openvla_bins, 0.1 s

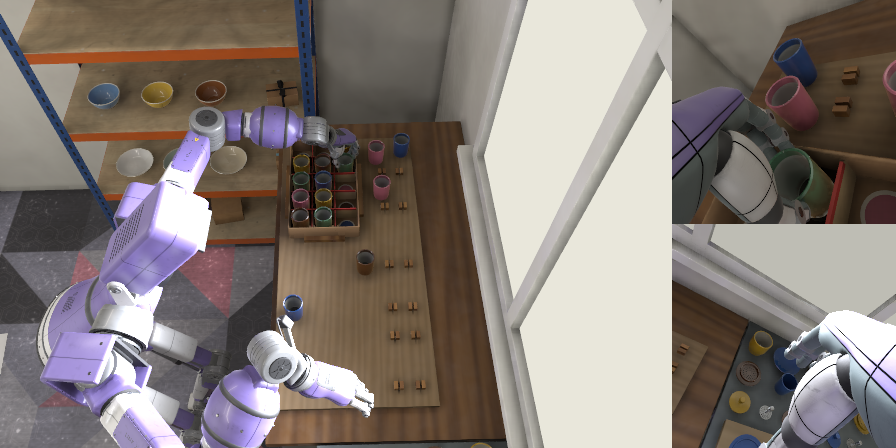R 2 332 1164, 2 56 83, 99 11 -10, 96, tips 15 -12 123, 21 106 124, 4 106 125, -13 107 122. L 28 -202 1859, 2 56 83, -72 58 -37, 44, tips 15 -16 124, 24 -75 125, 7 -74 125, -10 -43 56. Base. Camera 1506, -2 -56 -83

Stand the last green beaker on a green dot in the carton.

128 128 128 128 128 128 255 128 128 128 128 128 128 128 128 128 128 128 128 128 128 127 128 128 128 119 128 137 129 128 123 128 128 124 129 128 128 128 128 128 128
